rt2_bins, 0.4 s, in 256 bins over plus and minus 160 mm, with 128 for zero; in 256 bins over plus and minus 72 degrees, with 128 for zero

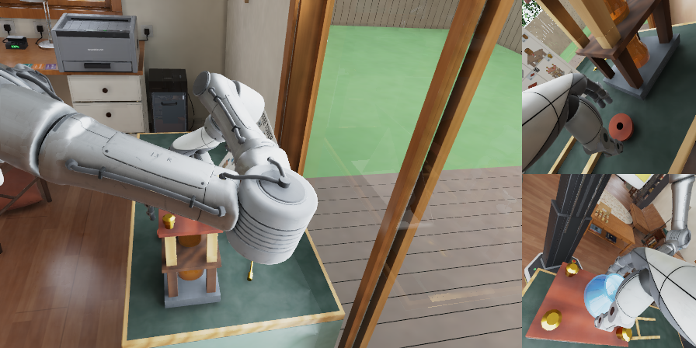R 434 -239 319, 1 1 -100, -57 82 0, 71, tips 11 6 134, 26 93 135, 7 94 135, -11 46 60. L 499 -69 59, 0 0 -100, -37 93 0, 72, tips 11 -7 134, 25 -95 135, 7 -95 135, -11 -44 71. Base. Camera -70 -775 866, 68 46 -57, 60 -79 9

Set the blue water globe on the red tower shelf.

0 128 128 120 128 128 128 115 127 128 128 128 128 128 128 128 128 128 128 128 128 128 128 128 128 128 78 128 128 128 128 128 128 128 128 128 128 128 128 128 128 128
